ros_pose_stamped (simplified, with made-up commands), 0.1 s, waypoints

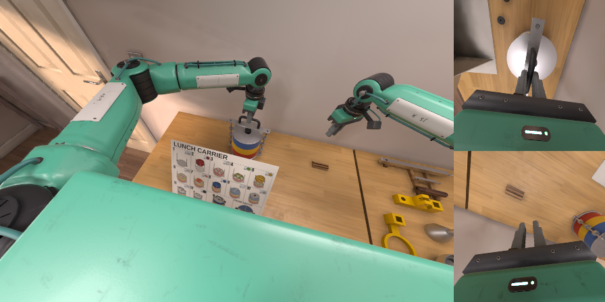R 622 -307 251, 0 0 -100, -53 85 0, 16. L 615 36 254, 0 0 -100, 99 -13 0, 11. Base. Camera 125 15 739, 52 13 -84, 25 -97 0
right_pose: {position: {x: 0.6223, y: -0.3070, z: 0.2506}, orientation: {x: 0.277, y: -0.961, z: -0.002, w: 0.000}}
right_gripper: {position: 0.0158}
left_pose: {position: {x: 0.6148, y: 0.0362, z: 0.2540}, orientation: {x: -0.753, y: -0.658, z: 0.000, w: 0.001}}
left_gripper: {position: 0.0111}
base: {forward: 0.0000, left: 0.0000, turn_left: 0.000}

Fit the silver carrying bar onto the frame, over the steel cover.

right_pose: {position: {x: 0.6220, y: -0.3071, z: 0.2507}, orientation: {x: 0.274, y: -0.962, z: -0.001, w: 0.003}}
left_pose: {position: {x: 0.6212, y: 0.0357, z: 0.2528}, orientation: {x: -0.756, y: -0.655, z: 0.001, w: 0.001}}
left_gripper: {position: 0.0000}
base: {forward: 0.0000, left: -0.0005, turn_left: 0.000}
